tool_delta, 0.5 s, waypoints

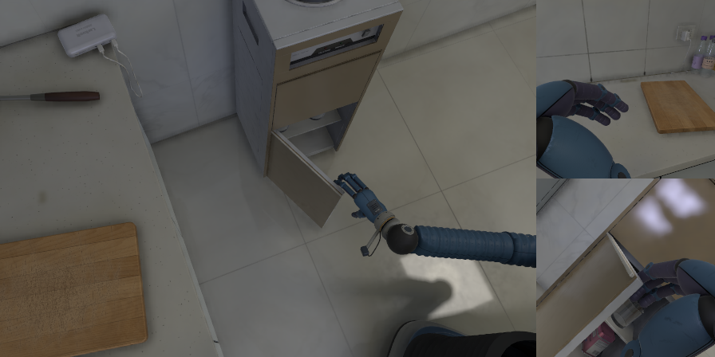R 308 1458 451, -31 84 45, -47 -54 70, 111, tips 15 -22 141, 23 105 142, 6 105 142, -11 105 138. L 89 790 -59, -37 70 61, 90 11 42, 116, tips 15 27 139, 23 -111 142, 6 -111 142, -11 -112 137. Camera 1854, 4 94 33, 100 -4 0

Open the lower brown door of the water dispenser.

R584485491500500500500t500500500i500500500m500500500r500500500 L499499501500500500500
